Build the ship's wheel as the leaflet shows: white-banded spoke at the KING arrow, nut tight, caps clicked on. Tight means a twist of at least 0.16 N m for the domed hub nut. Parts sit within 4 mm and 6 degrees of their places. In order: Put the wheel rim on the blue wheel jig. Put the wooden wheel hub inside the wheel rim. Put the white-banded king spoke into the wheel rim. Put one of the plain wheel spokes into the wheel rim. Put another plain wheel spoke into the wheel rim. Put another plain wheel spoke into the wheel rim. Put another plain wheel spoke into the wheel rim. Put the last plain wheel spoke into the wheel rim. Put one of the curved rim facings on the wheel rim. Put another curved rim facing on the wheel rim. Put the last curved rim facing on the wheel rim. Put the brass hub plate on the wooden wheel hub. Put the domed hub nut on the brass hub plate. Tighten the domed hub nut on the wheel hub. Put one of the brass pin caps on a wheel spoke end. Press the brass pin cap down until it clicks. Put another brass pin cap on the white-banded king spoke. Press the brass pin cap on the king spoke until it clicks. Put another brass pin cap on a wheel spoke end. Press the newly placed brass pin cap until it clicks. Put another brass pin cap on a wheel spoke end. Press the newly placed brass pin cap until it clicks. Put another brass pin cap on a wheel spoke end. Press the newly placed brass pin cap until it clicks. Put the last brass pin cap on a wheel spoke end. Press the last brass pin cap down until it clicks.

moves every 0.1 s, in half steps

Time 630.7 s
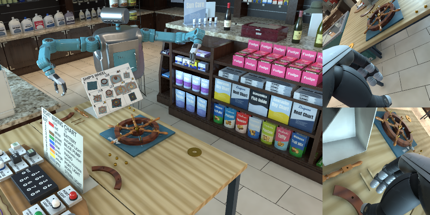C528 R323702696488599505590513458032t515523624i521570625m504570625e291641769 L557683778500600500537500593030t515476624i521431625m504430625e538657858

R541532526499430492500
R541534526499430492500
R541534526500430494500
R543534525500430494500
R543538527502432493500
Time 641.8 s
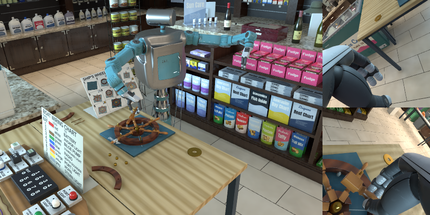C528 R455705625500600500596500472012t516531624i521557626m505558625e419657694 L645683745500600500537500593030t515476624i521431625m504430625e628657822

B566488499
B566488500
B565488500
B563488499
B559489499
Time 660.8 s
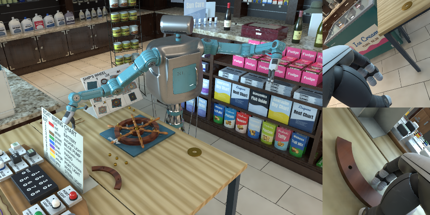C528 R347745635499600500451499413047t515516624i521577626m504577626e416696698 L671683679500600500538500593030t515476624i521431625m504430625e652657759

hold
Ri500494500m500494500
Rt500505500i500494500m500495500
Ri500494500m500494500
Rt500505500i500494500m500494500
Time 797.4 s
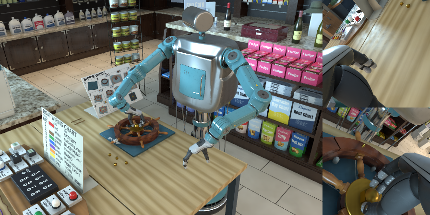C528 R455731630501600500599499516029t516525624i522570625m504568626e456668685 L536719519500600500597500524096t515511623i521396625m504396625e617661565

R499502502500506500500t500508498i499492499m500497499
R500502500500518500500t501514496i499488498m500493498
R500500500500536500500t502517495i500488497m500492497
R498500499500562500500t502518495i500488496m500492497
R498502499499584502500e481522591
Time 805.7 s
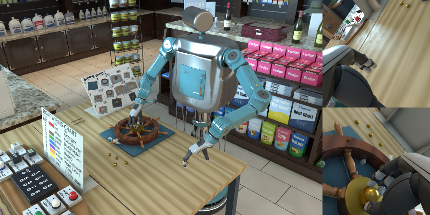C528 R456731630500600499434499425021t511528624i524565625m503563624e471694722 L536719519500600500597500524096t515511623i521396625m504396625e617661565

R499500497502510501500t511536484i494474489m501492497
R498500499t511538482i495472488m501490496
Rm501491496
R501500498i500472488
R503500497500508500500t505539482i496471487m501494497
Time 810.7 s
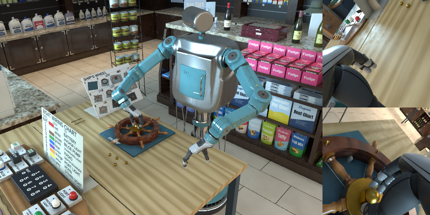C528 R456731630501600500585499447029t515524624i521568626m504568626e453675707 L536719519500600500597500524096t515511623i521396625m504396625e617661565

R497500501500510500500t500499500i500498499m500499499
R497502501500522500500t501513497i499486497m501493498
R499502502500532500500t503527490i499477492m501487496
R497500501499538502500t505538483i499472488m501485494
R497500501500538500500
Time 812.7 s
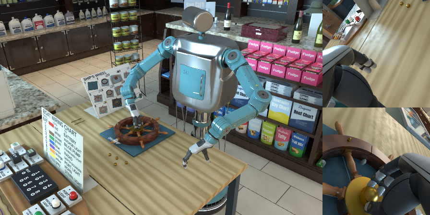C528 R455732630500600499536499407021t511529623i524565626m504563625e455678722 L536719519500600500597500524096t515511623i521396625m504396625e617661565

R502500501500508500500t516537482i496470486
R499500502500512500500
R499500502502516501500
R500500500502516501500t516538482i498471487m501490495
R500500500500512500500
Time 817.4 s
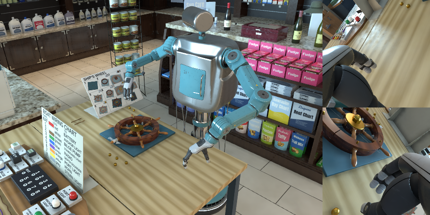C528 R438719707500600500465500406031t515524625i521570626m504570626e493666782 L536719519500600500597500524096t515511623i521396625m504396625e617661565

R485546573500516500500
R493560542502510501500
R496556518
R499538504
R500520500
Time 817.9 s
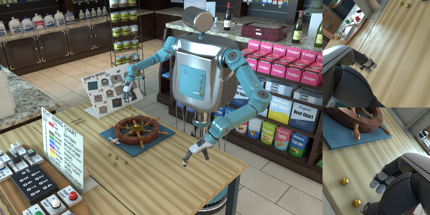C528 R436731718500600500457501410031t515524625i521570626m504570626e500669782 L536719519500600500597500524096t515511623i521396625m504396625e617661565

hold
hold
hold
R501518498498500499500
R499536497497502501500
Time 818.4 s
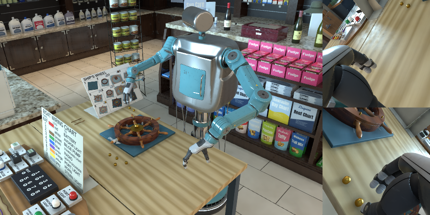C528 R436735717501600500457500410031t515524625i521570626m504570626e500670781 L536719519500600500597500524096t515511623i521396625m504396625e617661565

R499544497
R499544497
R501540498
R500530500
R500516500
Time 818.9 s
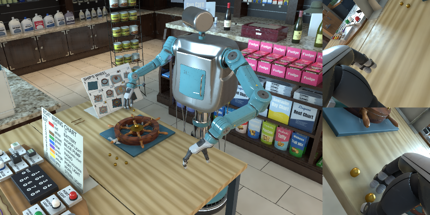C528 R435744717500600499456499410031t515524625i521570626m504570626e500674779 L536719519500600500597500524096t515511623i521396625m504396625e617661565

R500506500
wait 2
Rt500507500i500493500m500494500
hold
Rt500507499i500493499m500494499
Rt500507499i500493499m500494499
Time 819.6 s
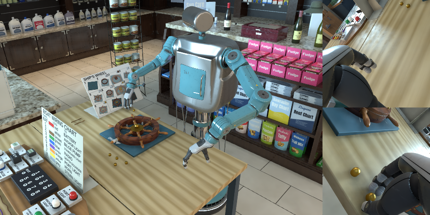C528 R435744717500600500456500410021t515528625i521563626m504564626e500675778 L536719519500600500597500524096t515511623i521396625m504396625e617661565

Rt500507500i500494500m500494500
Rt500505500m500495500
Rt500506500i500495500m500495500
Rt500508499i500497500m500495500
Rt500503499i500499500m500497500
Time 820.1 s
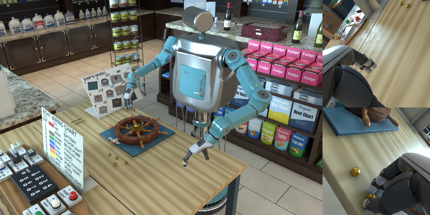C528 R435744717500600500456500410010t515532626i521557626m504556626e500675778 L536719519500600500597500524096t515511623i521396625m504396625e617661565

Rt500509497i500496498m500499499
Rt501513496i500492497m501498498
Rt501517494i499490496m501496497
Rt501516495
Ri499492497m500495498
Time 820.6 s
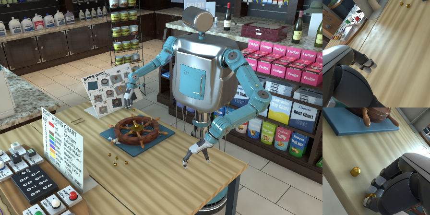C528 R435745717500600500456500410007t515534624i521555625m504557625e500675778 L536719519500600500597500524096t515511623i521396625m504396625e617661565

Rt501514496
R500490500
R500468500
R501438498
R500410494t501510497i500494498m500496498
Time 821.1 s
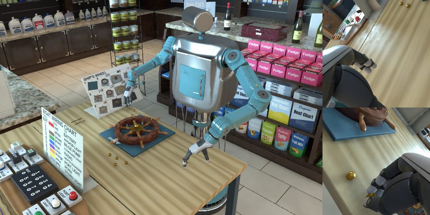C528 R435738717500600499456499410007t515535625i521555625m504557625e500672780 L536719519500600500597500524096t515511623i521396625m504396625e617661565

R497402476t501511497
R492414447t501512496i499493497
R488440419t501514496i499492497m501495498
R486468399
R488488389t501510497i500494498m501496498
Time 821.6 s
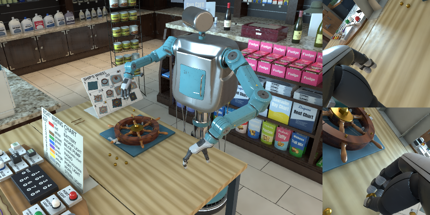C528 R434719701500600500456500410007t515535625i521556625m504557625e488668779 L536719519500600500597500524096t515511623i521396625m504396625e617661565

R488498387i499493498
R486500388t501512496i499492497m500495497
R486500388t501513496i499491497
R486500386t501514496m500494498e450550408
R487502384e464562396
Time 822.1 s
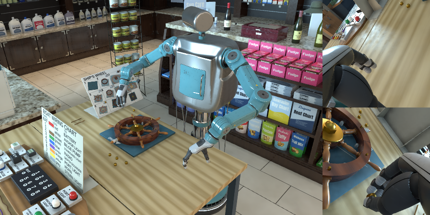C528 R430719672500600500456500410007t516535625i521555626m504556625e468674760 L536719519500600500597500524096t515511623i521396625m504396625e617661565

R487500384498498499500m501495498e471558388
R489500385
R489504389
R490510400
R494518429
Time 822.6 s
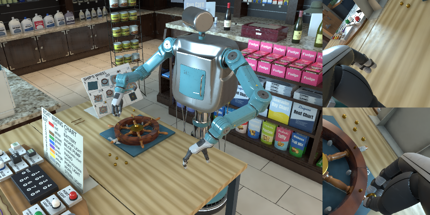C528 R427720643501600500457500410007t516535625i521555626m504557625e462685731 L536719519500600500597500524096t515511623i521396625m504396625e617661565

R497526463
R499524489
hold
R500504500
hold
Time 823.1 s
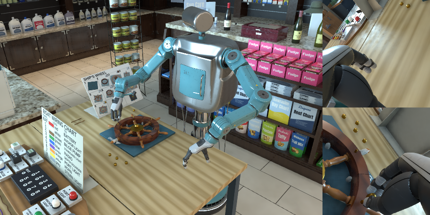C528 R426724638500600500457500410007t516535625i521555626m504557625e463687726 L536719519500600500597500524096t515511623i521396625m504396625e617661565

hold
hold
R499504502
R499508502
R502510501
R502510501
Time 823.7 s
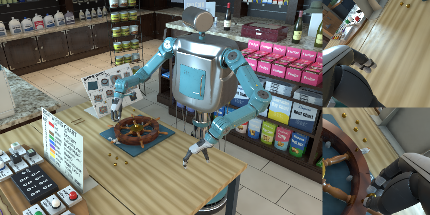C528 R426726638500600499457500410007t516535625i521555626m504557625e463687726 L536719519500600500597500524096t515511623i521396625m504396625e617661565

R502512501
R500512500
R500510500
R500510500
R500510500
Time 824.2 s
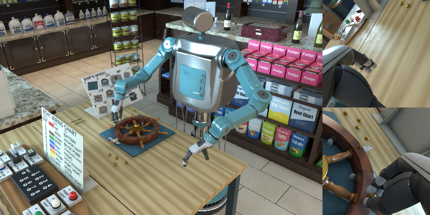C528 R426728638500600499457500410007t516535625i521555626m504557625e464688726 L536719519500600500597500524096t515511623i521396625m504396625e617661565

R500510500
R500510500
R500510500
hold
hold
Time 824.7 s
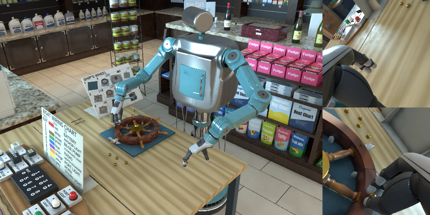C528 R426731638500600499457500410007t516535625i521555626m504557625e465688726 L536719519500600500597500524096t515511623i521396625m504396625e617661565

hold
Rt500507498i500495498m500497499
Rt500499500i500499500m500499500
Ri500501500m500501500
Rt500499500i500502500m500502500
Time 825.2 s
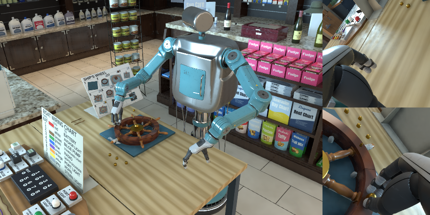C528 R426731638500600499457500410010t515533625i522557626m504558626e465688726 L536719519500600500597500524096t515511623i521396625m504396625e617661565

Rt500498500i500502500m500502500
Rt500497500i500503500m500503500
Rt500493499i499510499m500509499
Rt500492499i500511499m500511499
Rt500494500m500507500
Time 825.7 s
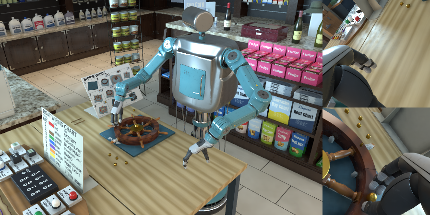C528 R426731638500600499457500410025t515527624i521566625m504567625e465688726 L536719519500600500597500524096t515511623i521396625m504396625e617661565

Rt500497500
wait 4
R500498500
R500496500
R500490500
R500484500
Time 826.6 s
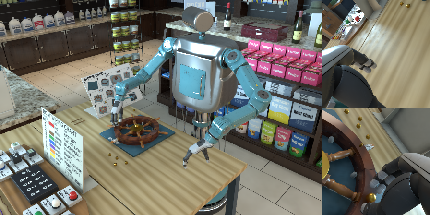C528 R426730638500600500457500410031t515524624i522569625m504569625e464688726 L536719519500600500597500524096t515511623i521396625m504396625e617661565

R497480495
R492480487
R488488479
R486498477
R490506484502500501500
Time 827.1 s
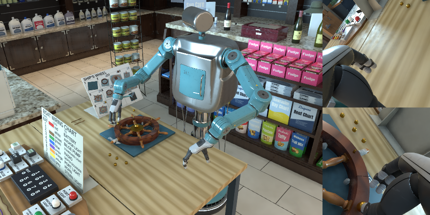C528 R424726635500600500457500410031t515524624i522569625m504569625e462687722 L536719519500600500597500524096t515511623i521396625m504396625e617661565

R494510492
R499514497
R500514500
R501514503t500501500
R501518503
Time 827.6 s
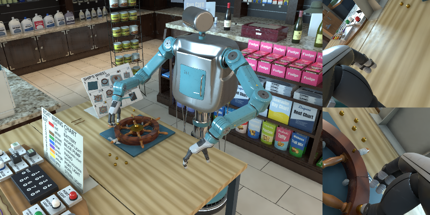C528 R423728633500600500457500410032t515523624i522569625m504569625e463687721 L536718519500600500597500524096t515511623i521396625m504396625e617661565

R499518502t501502500
R499520502t501503500
R499522502
hold
R501512503t501504500
R501500503
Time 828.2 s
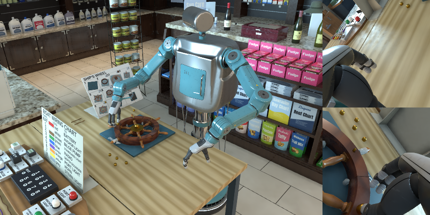C528 R423728633500600501457501410032t515523624i522569625m504569625e463687720 L536719519500600500597500524096t515511623i521396625m504396625e617661565

R499488502t501504500
R500478500
R500480500t501500500
R500490500t500498500
hold
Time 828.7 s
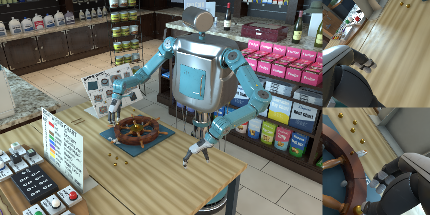C528 R423725634500600500456500410029t516526624i522569625m504569625e462686721 L536719519500600500597500524096t515511623i521396625m504396625e617661565

hold
hold
R503482509500498500500
R507466523500496500500
R516468556500488500500
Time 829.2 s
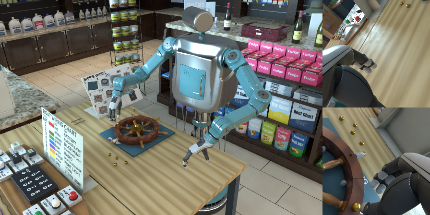C528 R424720637500600500459500409030t515525624i522569625m504569625e461685723 L536719519500600500597500524096t515511623i521396625m504396625e617661565

R524482588500482500500
R529492606501480498500
R530498608501478498500
R530502608501478498500
R530502608501478498500
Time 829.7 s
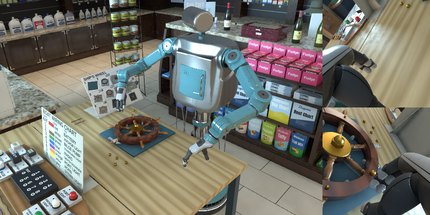C528 R432719664500600500477500403030t515525624i522569625m504569625e463677751 L536719519500600500597500524096t515511623i521396625m504396625e617661565

R530500608501478498500e525424605
R531500605500478500500e538438590
R531500605500478500500e558468575
R530502608501478498500e573488566
R530508610501478498500
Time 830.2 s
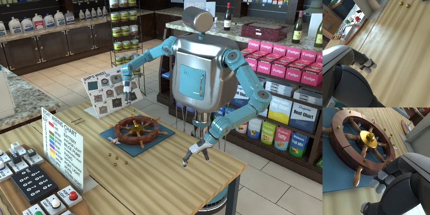C528 R440719692500600499497499400030t515524624i522569625m504569625e476665774 L536719519500600500597500524096t515511623i521396625m504396625e617661565

R529518606501478498500
R524540583503484499500
R514560553503490499500
R506560527
R501544511
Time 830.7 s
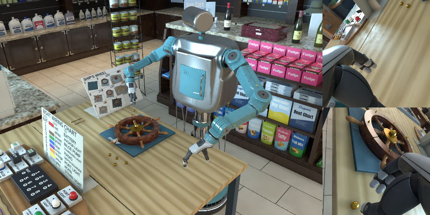C528 R445730708500600500507500400030t515524624i522569625m504569625e490667780 L536719519500600500597500524096t515511623i521396625m504396625e617661565

R501522503
R500508500
hold
hold
R500500500500498500500
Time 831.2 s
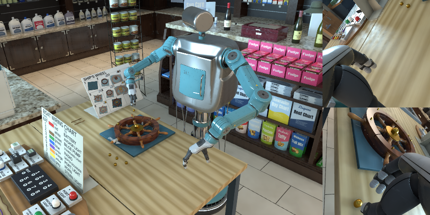C528 R445732708500600500507500400030t515524624i522569625m504569625e490668779 L536719519500600500597500524096t515511623i521396625m504396625e617661565

hold
hold
R501518498
R499536497499500502500
R498544499
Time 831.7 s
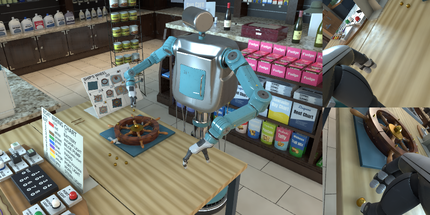C528 R445737707500600500508500400030t515524624i522569625m504569625e489670778 L536719519500600500597500524096t515511623i521396625m504396625e617661565

R500542500
R500538500
R500530500
R500516500
hold
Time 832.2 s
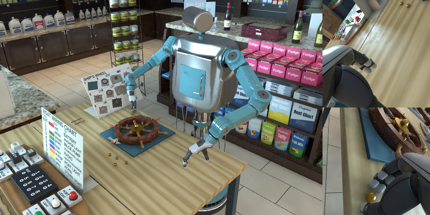C528 R444744708500600500508500400030t515524624i522569625m504569625e490673776 L536719519500600500597500524096t515511623i521396625m504396625e617661565

hold
R500502500
hold
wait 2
Rt500505500i500497500m500495500
hold
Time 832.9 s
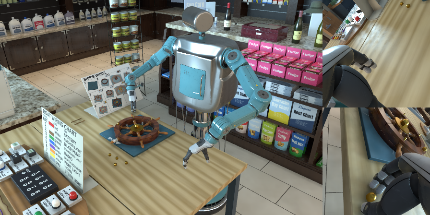C528 R444745708499600500508500400027t516526624i522568625m504567625e490673776 L536719519500600500597500524096t515511623i521396625m504396625e617661565

Rt500505500i500496500m500495500
Rt500505500i500497500m500495500
Ri500497500m500495500
Rt500504500i500496501m500495500
Rt500505500m500495500
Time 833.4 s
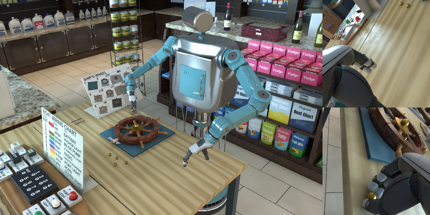C528 R444744708499600500508500400014t516532625i522563626m504559625e490673776 L536719519500600500597500524096t515511623i521396625m504396625e617661565

Rt500505500i500495500m500495500
Rt499501500i500493500m500497500
R500502500i500493499m500500499
Ri500493499
Rt500507498i499497499m500497499
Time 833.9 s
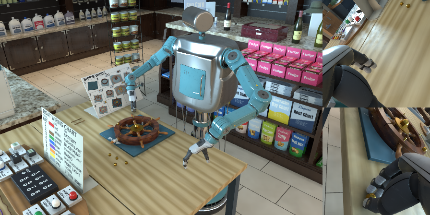C528 R444744707500600500508500400010t515533625i522556626m504558625e490673776 L536719519500600500597500524096t515511623i521396625m504396625e617661565

Rt501513497i499495498m500494499
Rt501517495i499493497m500493498
hold
R500498500t501514495
R500480500
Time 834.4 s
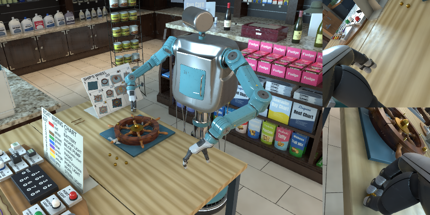C528 R445744708500600500508500400006t516536625i521555625m503557626e490673776 L536719519500600500597500524096t515511623i521396625m504396625e617661565

R499456497t500511496i499495498
R499426496t499509497i499496498m501494497
R499406489
R496408467i500495498
R492424439t499511496i500494498
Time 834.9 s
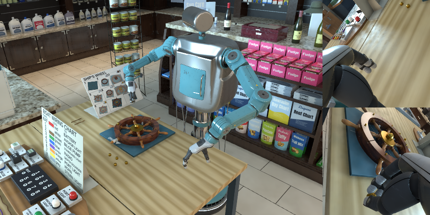C528 R444726704499600500508500400006t516536624i521556625m503557626e487666779 L536718519500600500597500524096t515511623i521396625m504396625e617661565

R488452412t499510497i500495498
R489478396t499509497
R489492396t499510497
R488498400498502499500t499512496i499494498m501493497
R486500399t499513496
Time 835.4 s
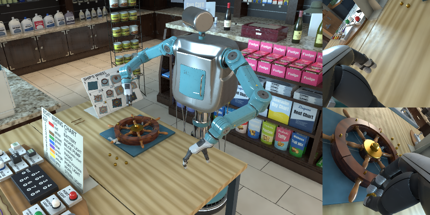C528 R441719677500600500507500400006t516535624i522556625m504557626e467664767 L536719519500600500597500524096t515511623i521396625m504396625e617661565

R489502391
R488500387
R490500388
R490498388
R489498389
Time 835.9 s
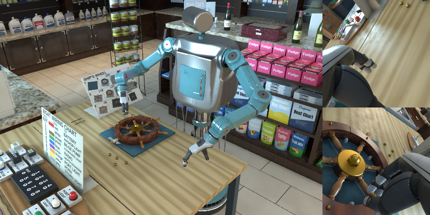C528 R438719647500600500507500400006t516536624i521556625m504557626e459679740 L536719519500600500597500524096t515511623i521396625m504396625e617661565

R489500389
R489500389
R489500389
R489500391
R490508400
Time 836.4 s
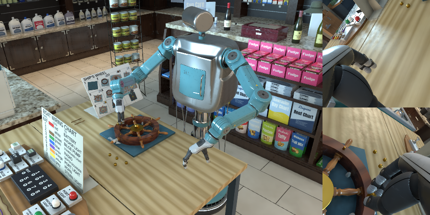C528 R435719618501600500507500400006t516536624i521556625m504557626e457681710 L536719519500600500597500524096t515511623i521396625m504396625e617661565

R492514413
R493522443
R497528476
R499522497t498511496i499495498
R499510502t498509497i499497499
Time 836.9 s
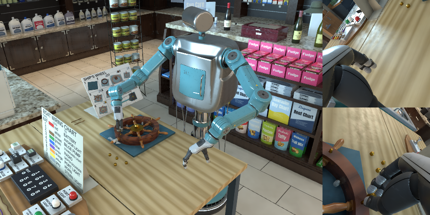C528 R434724608500600500507500400006t516535624i521556625m504557626e459680697 L536719519500600500597500524096t515511623i521396625m504396625e617661565

hold
Ri500497499
hold
R499502502
R499506502
R500508500
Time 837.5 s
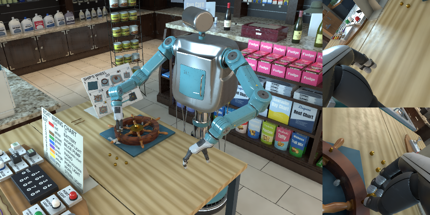C528 R434725608500600499507499400007t515535624i521556625m504557626e459680697 L536719519500600500597500524096t515511623i521396625m504396625e617661565

R500510500
R500510500
R500510500
R500510500
R500510500
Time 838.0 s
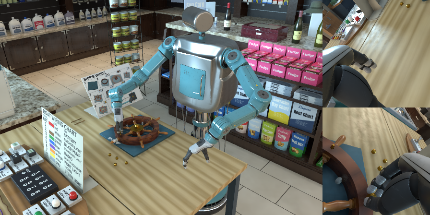C528 R434727608500600499507499400007t515535624i521556625m504557626e460681697 L536719519500600500597500524096t515511623i521396625m504396625e617661565

R500510500
R500510500
R500510500
R500510500
R502510501503500499500
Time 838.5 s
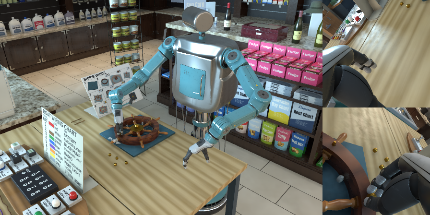C528 R434730608500600499507499400007t515535624i521556625m504557626e461681696 L536719519500600500597500524096t515511623i521396625m504396625e617661565

hold
hold
Rt499511497i499496499m501492496
Rt500513496i499495499m501491496
Rt500511496m500492496
